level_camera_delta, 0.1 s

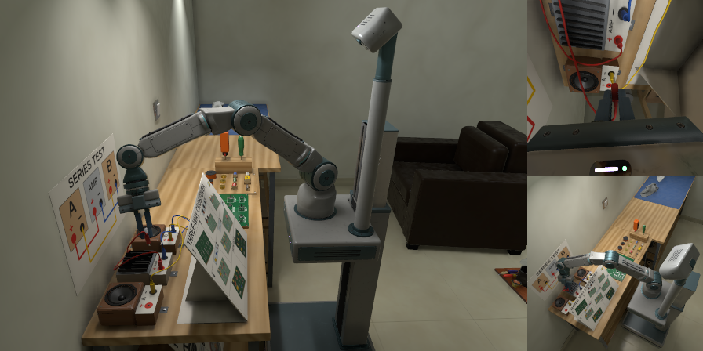R -332 584 863, 19 91 -36, 95 -7 30, 10. Base. Camera 779, 0 42 91, 100 -1 0

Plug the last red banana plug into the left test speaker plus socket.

R505530444481495499490 B500500500
